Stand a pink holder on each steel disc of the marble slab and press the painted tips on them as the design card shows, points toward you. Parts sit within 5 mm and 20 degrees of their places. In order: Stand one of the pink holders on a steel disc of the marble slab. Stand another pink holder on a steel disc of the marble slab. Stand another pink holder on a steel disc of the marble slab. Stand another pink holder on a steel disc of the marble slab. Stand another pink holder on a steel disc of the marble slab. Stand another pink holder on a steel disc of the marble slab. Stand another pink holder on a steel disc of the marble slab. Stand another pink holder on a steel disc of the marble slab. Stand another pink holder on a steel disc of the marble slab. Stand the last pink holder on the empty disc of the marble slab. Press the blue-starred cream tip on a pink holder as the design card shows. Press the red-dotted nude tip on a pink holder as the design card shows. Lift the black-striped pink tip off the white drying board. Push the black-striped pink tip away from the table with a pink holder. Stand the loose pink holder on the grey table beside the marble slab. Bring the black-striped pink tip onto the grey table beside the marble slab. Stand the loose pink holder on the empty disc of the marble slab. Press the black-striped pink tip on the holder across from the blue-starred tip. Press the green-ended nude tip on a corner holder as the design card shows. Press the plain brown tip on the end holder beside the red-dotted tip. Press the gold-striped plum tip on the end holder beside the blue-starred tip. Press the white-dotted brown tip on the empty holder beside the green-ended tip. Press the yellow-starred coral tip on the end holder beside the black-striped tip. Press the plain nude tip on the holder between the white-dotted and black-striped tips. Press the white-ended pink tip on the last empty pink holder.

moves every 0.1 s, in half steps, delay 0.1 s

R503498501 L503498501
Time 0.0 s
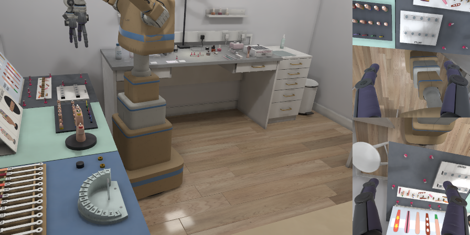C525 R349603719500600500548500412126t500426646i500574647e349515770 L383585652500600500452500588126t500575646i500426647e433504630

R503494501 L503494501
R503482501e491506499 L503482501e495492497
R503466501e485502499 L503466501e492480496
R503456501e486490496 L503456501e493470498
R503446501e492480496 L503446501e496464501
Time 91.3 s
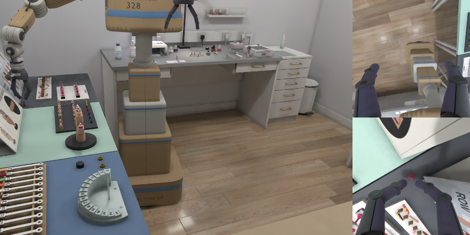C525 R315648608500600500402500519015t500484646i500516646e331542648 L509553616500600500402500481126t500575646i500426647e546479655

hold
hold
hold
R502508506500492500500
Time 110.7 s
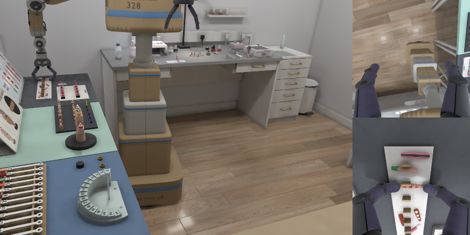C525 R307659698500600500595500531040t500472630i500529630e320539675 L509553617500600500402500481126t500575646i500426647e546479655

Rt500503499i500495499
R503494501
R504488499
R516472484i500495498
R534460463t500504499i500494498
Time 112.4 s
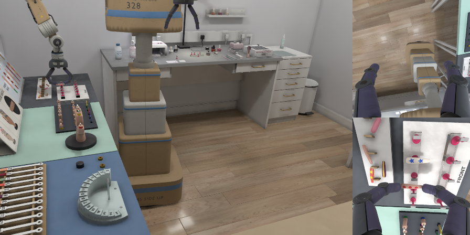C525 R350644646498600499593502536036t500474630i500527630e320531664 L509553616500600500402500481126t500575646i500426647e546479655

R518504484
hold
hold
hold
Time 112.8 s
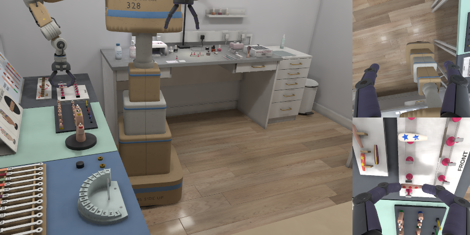C525 R355645640498600499593502536037t500474630i500527630e323535660 L509553617500600500402500481126t500575646i500426647e546479655

R499504509498502501500
R494510515
R496508512
R497504505497500499500t500505498i500492497
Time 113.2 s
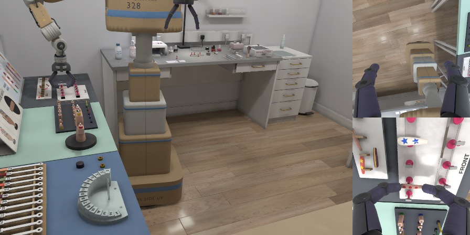C525 R354647642498600499593503536037t500474630i500527630e322535661 L509553616500600500402500481126t500575646i500426647e546479655

Rt500502499i500497499
Rt500499500i500501500
Rt500496500i500503500
Rt500495501i500505501
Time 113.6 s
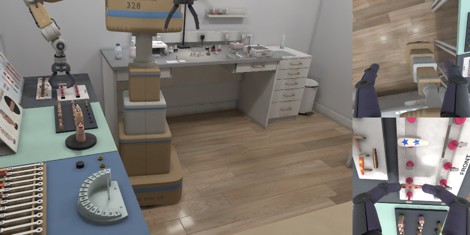C525 R354647642498600498593502536037t500473630i500527630e322535661 L509553616500600500402500481126t500575646i500426647e546479655

Rt500495500i500504500
hold
hold
R503496503
R503488503
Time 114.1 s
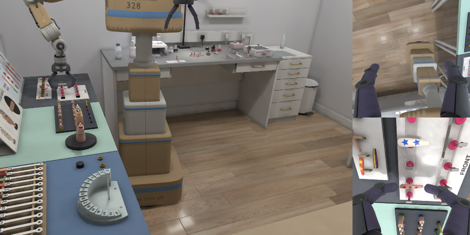C525 R354647642498600498593502536047t500468630i500532630e322535661 L509553616500600500402500481126t500575646i500426647e546479655

R501482502
R501486502
hold
R503496501
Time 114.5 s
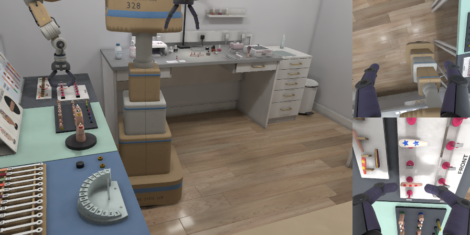C525 R354645642498600498593503536047t500468630i500532630e322534662 L509553616500600500402500481126t500575646i500426647e546479655

hold
R498496501
R488496496502500499500
R475498489
R467500484502498499500
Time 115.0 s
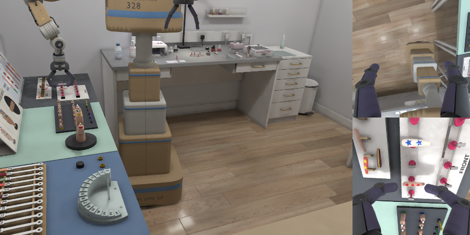C525 R352645641499600498593502536047t500468630i500532630e322533662 L509553616500600500402500481126t500575646i500426647e546479655

R465502484503498497500
R480506492
R493508498
R501498502
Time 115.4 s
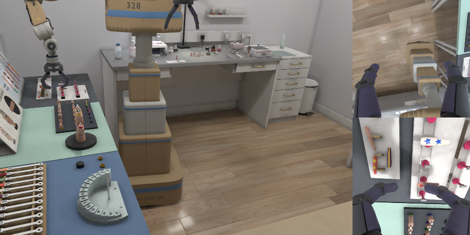C525 R346647638500600500593500537047t500468630i500532630e321532662 L509553616500600500402500481126t500575646i500426647e546479655

R499490504499504503500i500501501
R493486517499520503500
R482486534500540500500
R471490552499562498500
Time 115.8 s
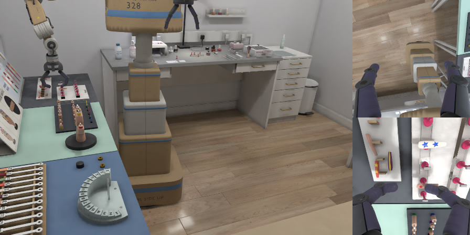C525 R345645640499600500596501527047t500468630i500532630e321531663 L509553616500600500402500481126t500575646i500426647e546479655

R464494567500580500500
R460496575500588500500
R459498573500590500500
R459500573498592501500
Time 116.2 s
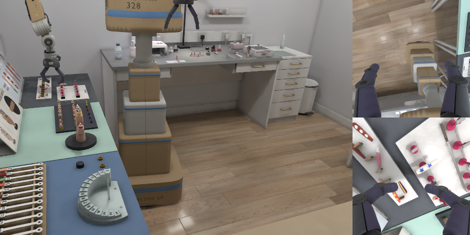C525 R337645654500600500595500470048t500468630i500532630e318525669 L509553617500600500402500481126t500575646i500426647e546479655

R459500573498592501500
R457502573497590499500
R459502573499590498500
R459502573500590500500
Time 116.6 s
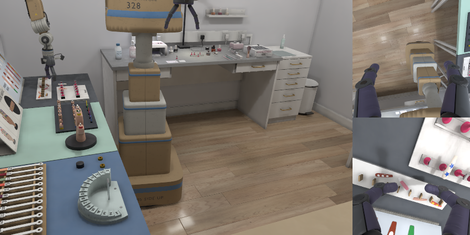C525 R328646669500600500556500417048t500468630i500532630e317520673 L509553616500600500402500481126t500575646i500426647e546479655

R459504573500590500500
R460506575498590501500
R459506573498590501500
R459508573498590501500
